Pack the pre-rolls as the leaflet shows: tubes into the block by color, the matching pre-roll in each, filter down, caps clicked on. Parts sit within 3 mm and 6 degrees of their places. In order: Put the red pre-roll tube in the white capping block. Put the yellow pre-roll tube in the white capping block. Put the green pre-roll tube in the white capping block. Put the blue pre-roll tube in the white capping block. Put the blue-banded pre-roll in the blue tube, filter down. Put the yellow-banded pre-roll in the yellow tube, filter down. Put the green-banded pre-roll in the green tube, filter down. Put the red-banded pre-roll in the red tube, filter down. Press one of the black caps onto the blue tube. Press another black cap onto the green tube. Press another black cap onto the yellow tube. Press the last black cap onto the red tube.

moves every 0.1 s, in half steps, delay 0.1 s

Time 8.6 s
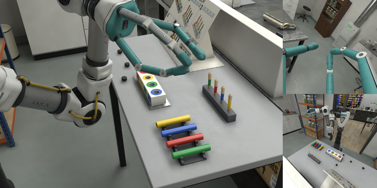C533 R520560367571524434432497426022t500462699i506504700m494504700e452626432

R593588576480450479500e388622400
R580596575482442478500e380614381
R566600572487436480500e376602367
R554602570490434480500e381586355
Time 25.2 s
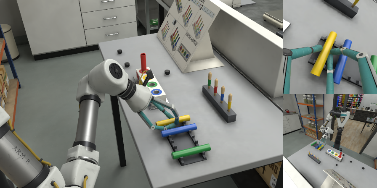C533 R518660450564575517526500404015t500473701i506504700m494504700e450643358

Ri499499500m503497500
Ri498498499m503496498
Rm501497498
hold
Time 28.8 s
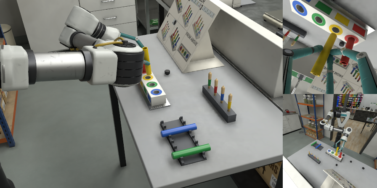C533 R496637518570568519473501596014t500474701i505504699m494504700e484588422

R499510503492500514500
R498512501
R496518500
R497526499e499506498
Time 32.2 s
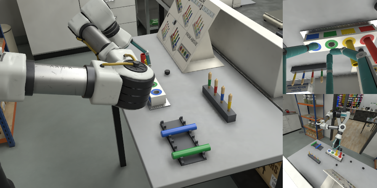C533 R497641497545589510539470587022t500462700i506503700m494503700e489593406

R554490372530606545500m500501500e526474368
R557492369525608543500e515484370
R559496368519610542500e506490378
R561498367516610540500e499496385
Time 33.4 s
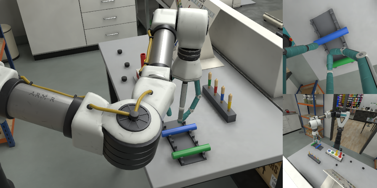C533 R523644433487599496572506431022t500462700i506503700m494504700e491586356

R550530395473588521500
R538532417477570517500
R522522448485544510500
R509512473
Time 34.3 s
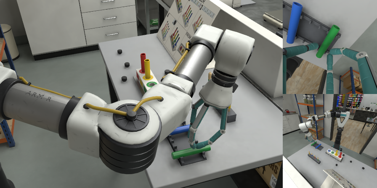C533 R531650414470595492526500403022t500462700i506503700m494504700e491583351

R500534500
R498546501
R498544501500498500500
R496534505
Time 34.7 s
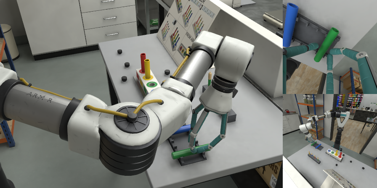C533 R532656414470595492526500403022t500462700i506503700m494504700e491584352

R495524508
R495512508
hold
hold
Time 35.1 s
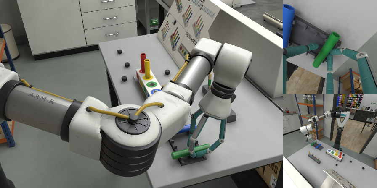C533 R531660415470595491527500404022t500462700i506503700m494504700e490586353

R496498500i499500500
hold
Rm501499500
Rt500507500
Rt500506501
Rt500506501
Rt500506500
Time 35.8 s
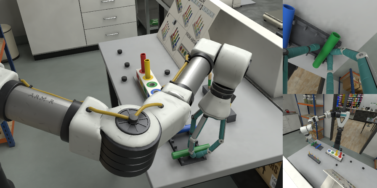C533 R531660415470595491527500404018t500467700i506504700m494504700e490586353

Rt500507500
Rt500507500
Rt500507499
Rt500508498i500499499m501498499
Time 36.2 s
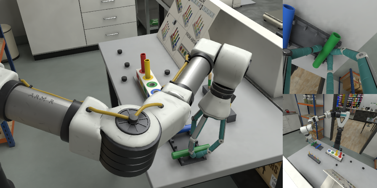C533 R531660415470595491527500404015t500473701i506504700m494504700e490586353

Ri500498499
Rt500506499i499497499m501496498
Ri499495499m501495498
Ri498494498m501494498
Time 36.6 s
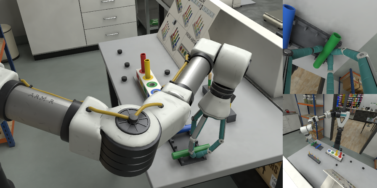C533 R531660415470595491527500404014t500475700i506504700m494505700e490587353

Rm502493499
hold
hold
R497474499
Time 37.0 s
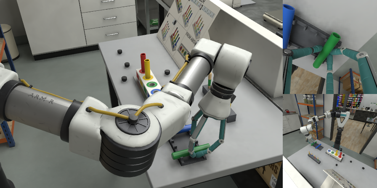C533 R531660415470595491527500404013t500474701i506503699m494503699e490586353

R495450503501500497500
R488424519504492483500
R474410542510482468500
R458414576519472448500
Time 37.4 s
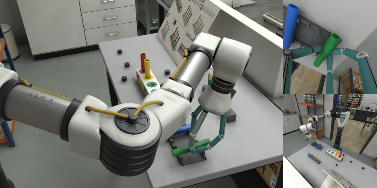C533 R531655415472596492528500404013t500474701i506503699m494503700e491585351

R446424605526464436500
R436438628533460432500e488494465
R432448640539458431500
R429456646543456433500
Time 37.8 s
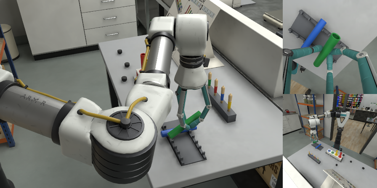C533 R527643430504600501544499410013t500474701i506503699m494503700e489582345

R428462649548456434500
R429468651552456436500
R432474651554458440500e482558495
R432482651559458444500e476570499
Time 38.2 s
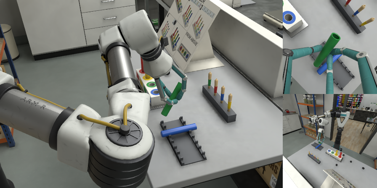C533 R519637455536589529563499423013t500474701i506503699m494503700e487587344

R434488650561458447500e471582502
R438498645563458451500e455608504
R441510639561458454500e434638511
R452524615555464463500e413652512
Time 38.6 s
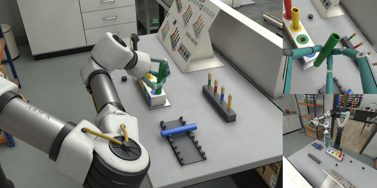C533 R511633481548561563579501438013t500474701i506503699m494503700e484599347

R463534587543472471500e403646511
R478530552529482482500
R490520525517492489500
hold
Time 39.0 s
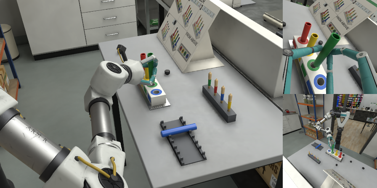C533 R504635499544535583588500453013t500474701i506502699m494503700e472621350

hold
hold
hold
R499500503492500503500e508494505
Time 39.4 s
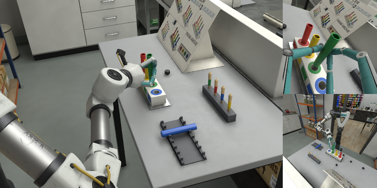C533 R504636500543531585589500454013t500474701i506503699m494503700e469625350

R502502506485500507500e516490514
R502504506486500509500
R498510504
R498514501495500503500
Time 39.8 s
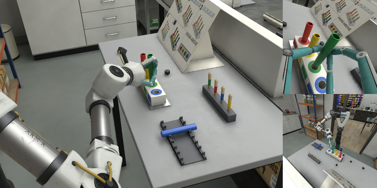C533 R504637500543536583589500454013t500474701i506503699m494503700e470624352

R497518499
R497526499
R496534500
R497540499
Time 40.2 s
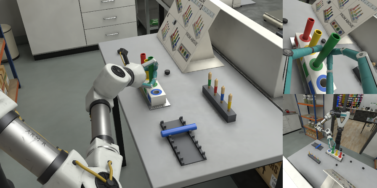C533 R504640500542539582589501454013t500474701i506503699m494503700e470625352

R498542501
R498538501
R497526502
R497516499
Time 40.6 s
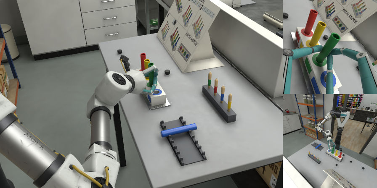C533 R504646501542539582589501454013t500474701i506503699m494503700e467628352

hold
hold
hold
hold
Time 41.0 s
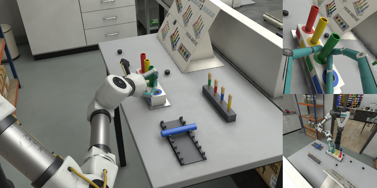C533 R504649500542539582589501454013t500474701i506503699m494503700e465629352

Rt500494500i500501501m501500500
Rt500495500i499502502m501501500
Rt500495499m501501499
Rt500495499i499501500
Rt500495499i499499499
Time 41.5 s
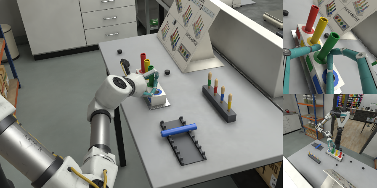C533 R504649500542539582589501454018t500469701i506504701m494504700e465629352

Rt500494500i500499499m500499501
Rm500499500
hold
Rt500500499
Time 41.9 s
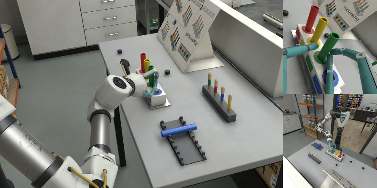C533 R504649500542539582589501454022t500462700i506504700m494503700e465629352

hold
hold
hold
R493486485
R490476469498502501500
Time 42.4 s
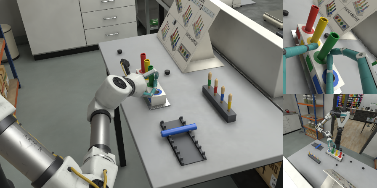C533 R504649500542539582589501454022t500462699i506503700m494503699e465629352

R491466449484510508500e530454469
R496464437468520517500e550438490
R506466427453530527500e568428514
R515474419444536535500e569428535
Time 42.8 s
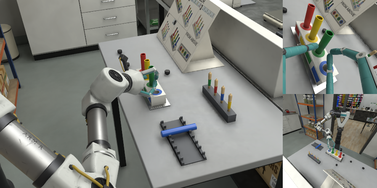C533 R504645492545548575586501449022t500462699i506503700m494503699e469624348

R524482414440538540500e568432547
R529486411439540546500e561436556
R536490411442540551500e555440557
R541492411444542554500e548444557
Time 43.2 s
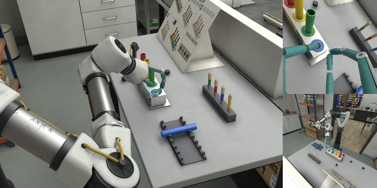C533 R509644477544577547573500432022t500462699i506503700m494503699e479614355

R547496409447542559500e542448552
R548498408451542561500e535452549
R551502409456542565500e534444535
R553506408462542567500e537426522
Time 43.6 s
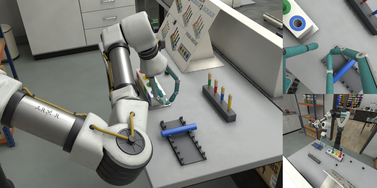C533 R516646460523596514555499417022t500462699i506503700m494503699e486606363

R554512409467542568500e538412512
R552514410472540565500e534410509
R545516425480534558500e526424512
R534516441487528546500e518444514
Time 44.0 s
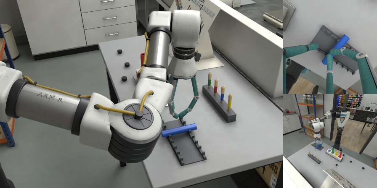C533 R522649445488599495536499407022t500462699i506503700m494503699e491593366

R519510462492518529500e512466511
R509504480
hold
hold
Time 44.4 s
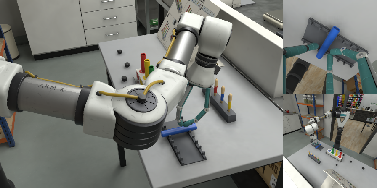C533 R525651438471595492526500404022t500462699i506503700m494503699e494586368

R497498499500500500500
hold
R496500500
R496514500e501498502
R494532499498498501500e501494502
R494542499e500496500
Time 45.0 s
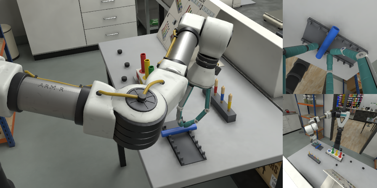C533 R525651438470595492526500404022t500462699i506503700m494503699e494586368

R496544500e498508504
R496534505e497512507
R495524508e497510507
hold
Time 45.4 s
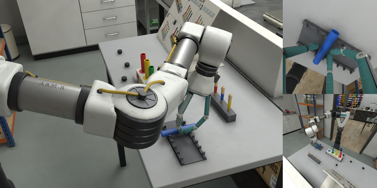C533 R525658438470595491527500404022t500462699i506503700m494503699e494586368

hold
R497500502
Rm501500500
Rm501500501
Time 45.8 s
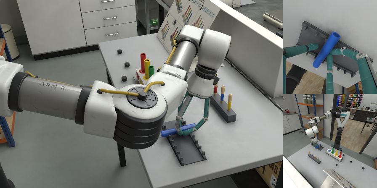C533 R524660439470595491527500404022t500462699i506504700m494503699e494587369

Rm502500501
hold
Rt500506501m502499500
Rt500504501m500499499
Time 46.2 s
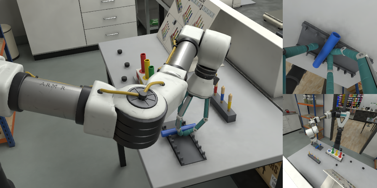C533 R524660439470595491527500404022t500462699i506504700m495504700e494587369

Rt500505501
Rt500506500
Rt500506500
Rt500506500m500499499
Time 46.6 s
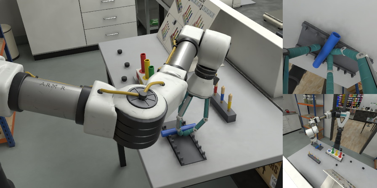C533 R524660439470595491527500404018t500469700i506504700m494504700e494587369

Rt500506500
Rt500506500m500498499
Rt500506499i499499499
Ri498497498m501496499
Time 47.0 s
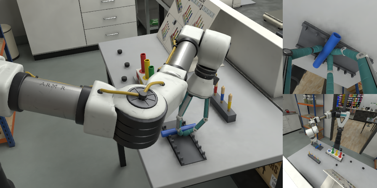C533 R524660439470595491527500404015t500474701i506504700m494504699e494587369

Rm502496499
Rt500505499i498496498m502495499
Ri498495499m503494500
hold
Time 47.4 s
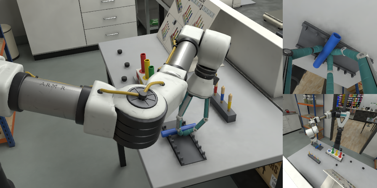C533 R524660439470595491527500404014t500474701i506504699m494504699e494587369

hold
R496474500
R496450500502498496500
R489424509507492484500
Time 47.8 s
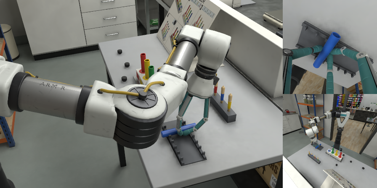C533 R524660439470595491527499404013t500474701i506503700m495503700e494587369

R481414522512482466500
R468420539520472449500
R460432556526464436500
R453446568533460432500
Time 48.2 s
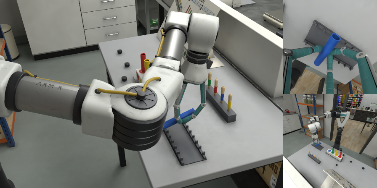C533 R524648442485599495534500406013t500474701i506503700m495503701e494583363

R450456574538458429500
R449464577543458433500
R447468578548458434500e473522432
R450474579552458436500e468528430
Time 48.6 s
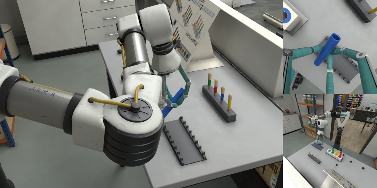C533 R520641454522597514554500416013t500474701i506503700m495503701e492584354

R450478579554458440500
R452482578558458442500
R455488578561458447500
R458494576563458451500
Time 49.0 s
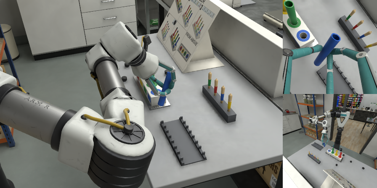C533 R515637469545576546571500430013t500474701i506503700m495503701e487589345

R460502572561458454500
R465512560554464461500
R470520547543470471500e441582471
R479520527529480482500e455562481
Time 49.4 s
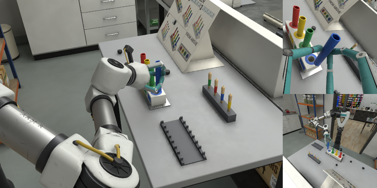C533 R509634482547544576585501447013t500474701i506503700m495503701e479600337

Re470540486
R496504505
hold
hold
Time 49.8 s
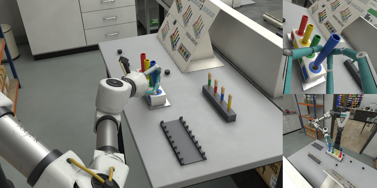C533 R507635486543531585589500455013t500474701i506503700m495503701e474608336

hold
R506498506485500507500e515482509
R509500511472500513500e529472524
R505504511472500513500e527476523
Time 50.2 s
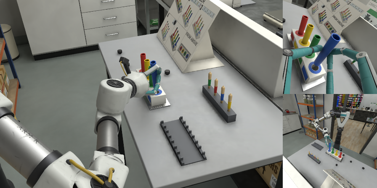C533 R507636486543532585589501455013t500474701i506503700m495503701e474608336

R498510508e511494514
R494514502e498508504
R496518500e487520499
R497526499e479530497
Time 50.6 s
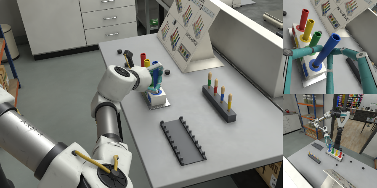C533 R508638488541543580589500455013t500474701i506503700m495503701e477607339

R498534501e472540496
R497540499e467546497
R497542499e470542498
R497538499
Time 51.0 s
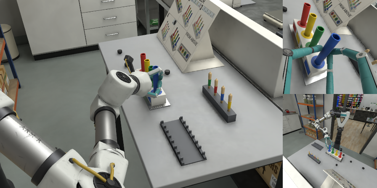C533 R508643488541544580589500455013t500474701i506503700m495503701e473613340

R497528499
R497516499
R498506501
hold
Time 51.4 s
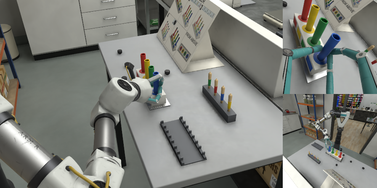C533 R508648487541544580589500455013t500474701i506503700m495503701e470617340

hold
hold
Rt500494500i499501500m499501499
Rm498502499
